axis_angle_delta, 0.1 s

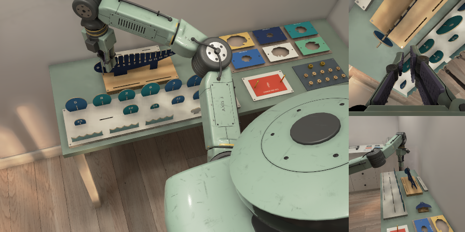R 761 183 147, -3 -11 -99, -73 -68 10, 12. Base. Camera 48 266 971, 47 -24 -85, -31 -94 9

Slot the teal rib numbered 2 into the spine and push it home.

position: -2.2 -1.7 -1.7; rotation: 0.14 -0.08 -0.99 14.2
base: 0.0 0.0 0.0
